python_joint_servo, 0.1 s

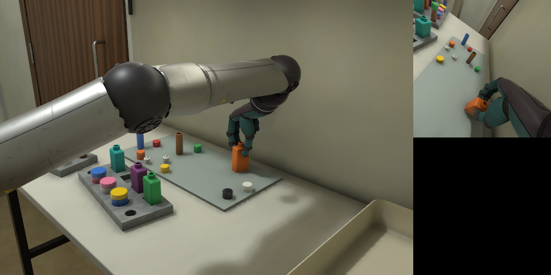R joints 29 69 48 33 -8 78 -78, 724 -79 66, 0 0 -100, 37 93 0, 19, tips 15 30 124, 24 64 125, 6 64 125, -10 41 58, -21 40 52. Torso joints 632. Base. Camera 32 -572 430, 70 61 -37, 66 -75 1
arm.servo_j([0.511, 1.201, 0.839, 0.584, -0.137, 1.359, -1.365])
arm.gripper.move(0.019)
arm.move_thumb(0.015, 0.030, 0.124)
arm.move_index(0.024, 0.064, 0.125)
arm.move_middle(0.006, 0.064, 0.125)
arm.move_ring(-0.010, 0.041, 0.058)
arm.move_little(-0.021, 0.040, 0.052)
torso.move(0.632)
base.move(0.000, 0.000, 0.000)

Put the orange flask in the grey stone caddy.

arm.servo_j([0.546, 1.133, 0.839, 0.689, -0.124, 1.276, -1.294])
arm.gripper.move(0.004)
arm.move_thumb(0.016, 0.045, 0.119)
arm.move_index(0.023, 0.057, 0.123)
arm.move_middle(0.006, 0.057, 0.122)
arm.move_ring(-0.011, 0.042, 0.057)
